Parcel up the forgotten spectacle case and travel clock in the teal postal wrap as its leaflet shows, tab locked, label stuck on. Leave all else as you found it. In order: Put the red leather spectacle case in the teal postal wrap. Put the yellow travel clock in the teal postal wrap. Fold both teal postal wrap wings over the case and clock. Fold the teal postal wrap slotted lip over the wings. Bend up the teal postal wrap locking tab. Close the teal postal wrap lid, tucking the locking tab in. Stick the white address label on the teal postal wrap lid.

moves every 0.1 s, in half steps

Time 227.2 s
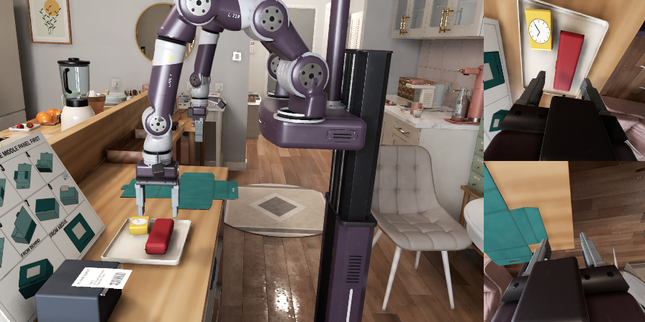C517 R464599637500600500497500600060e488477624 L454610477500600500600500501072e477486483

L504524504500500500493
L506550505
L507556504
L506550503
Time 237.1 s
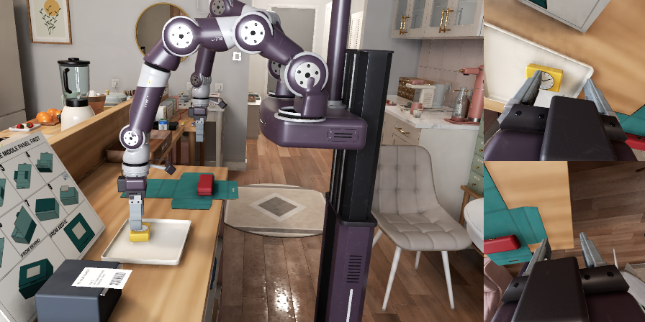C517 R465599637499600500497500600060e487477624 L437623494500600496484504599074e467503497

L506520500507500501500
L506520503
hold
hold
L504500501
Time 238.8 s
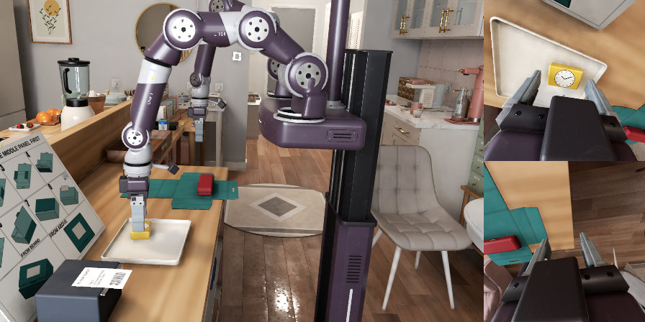C517 R464599637500600500497500600060e488477624 L440622487500600499484501599088e469500491

L501532501501502501500
L504518501
L503504500
hold
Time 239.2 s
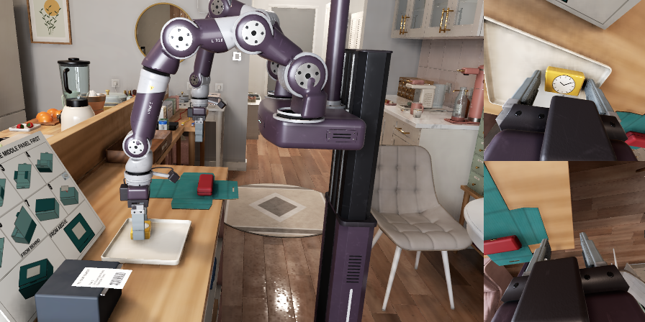C517 R464599637500600500497500600060e488477624 L441626488500600500485500599088e468504491

L501498499500500500473
hold
hold
hold
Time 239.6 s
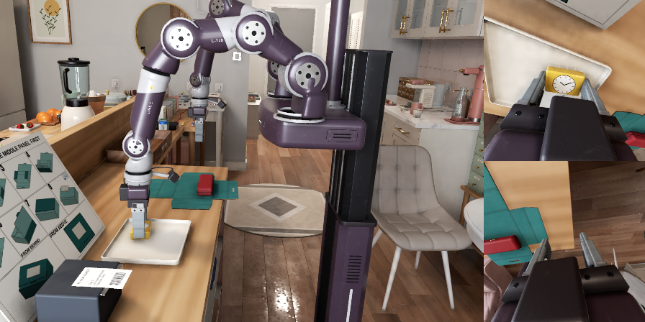C517 R464599637500600500497500600060e488477624 L440626488500600500485500599069e468504491

hold
hold
L503468503500506500490
L503438508500514500500
L507422525500518500500
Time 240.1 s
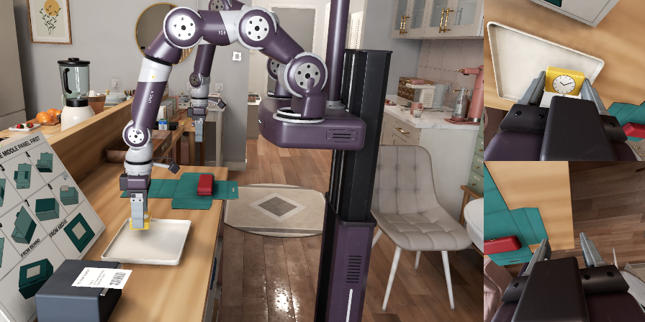C517 R464599637500600500497500600060e488477624 L441618489500600500492500600069e469498491

Re500502497 L513426545501518499500e515434531
L516452572
L521482593501504499500
L523496602
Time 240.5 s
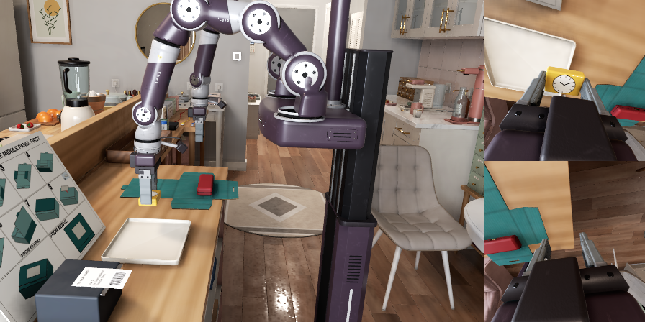C517 R464599637500600500497500600060e488477624 L444610505500600500498500600069e472488502

L524500607
L526500605
L524498604
L523496602
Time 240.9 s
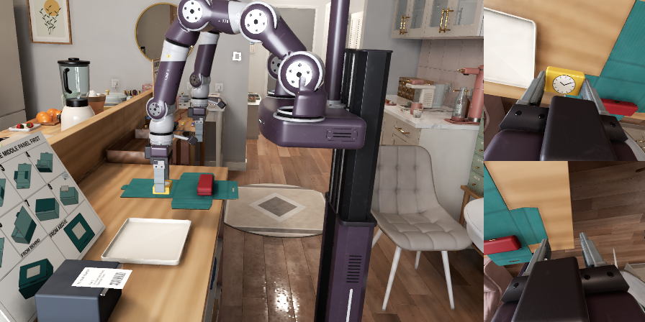C517 R464599637500600500497500600060e488477624 L449610528500600499498501600069e475488518

L524498604
L524498604
L524498604
L524498604
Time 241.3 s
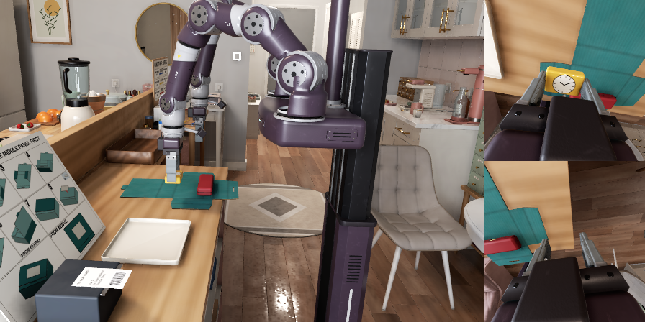C517 R464599637500600500497500600060e488477624 L453610550500600499498501600069e480489533

L524500604
L525504602
L524510595
L517518576
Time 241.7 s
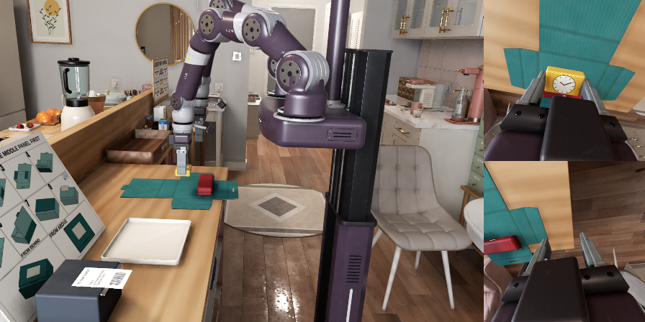C517 R464599637500600500497500600060e488477624 L458612571500600499498501600069e486494545

L513524550
L508516524
L505506507
hold
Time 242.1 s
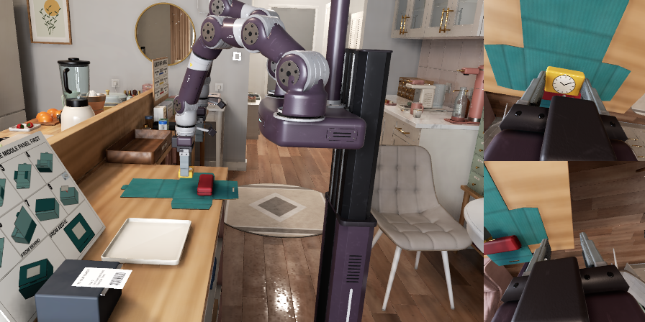C517 R464599637500600500497500600060e488477624 L459615576500600500498500600069e487499550

hold
L501520496
L498542493
L498542493
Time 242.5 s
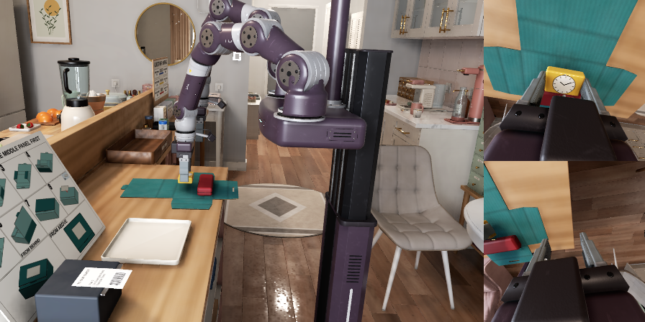C517 R464599637500600500497500600060e488477624 L459621576500600500498500600069e486503550

L500532494
L501526496
L503520497501500501514
L503510497501500501509
